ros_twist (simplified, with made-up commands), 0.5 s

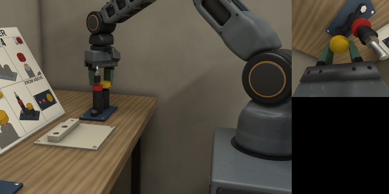R 552 -234 96, 1 1 -100, 56 83 1, 46. Camera 186 741 318, 21 -94 -25, -97 -22 3

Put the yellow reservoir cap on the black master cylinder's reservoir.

twist: {linear: {x: 0.004, y: -0.003, z: -0.026}, angular: {x: -0.01, y: 0.02, z: 0.00}}
gripper: {position: 0.036}
